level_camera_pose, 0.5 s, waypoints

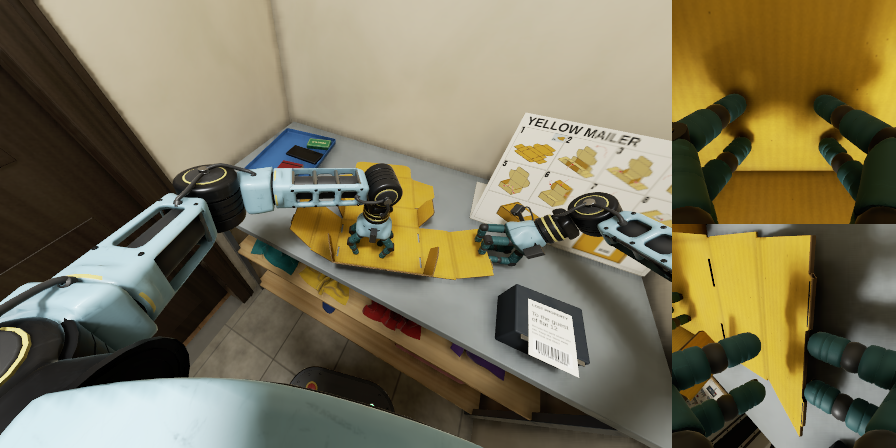R 368 503 306, -62 77 10, 76 63 -12, 26, tips 19 -21 109, 19 22 109, -19 21 109, -19 -21 109. L 90 521 332, 0 100 0, 99 0 -17, 47, tips 19 28 131, 19 -34 131, -19 -34 131, -19 36 132. Base. Head 14 52. Camera 1359, 0 78 62, 100 0 0
R592626327438577510576563488026t500500500i500500500m500500500r500500500 L523630333500600500599500483047t500500500i500500500m500500500r500500500 B500500500 E500500

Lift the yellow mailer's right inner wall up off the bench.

R578613329446584508583555486025i500499500m500499500 L522633333500600500599500484051t501505500i500502500m500510499r500489499
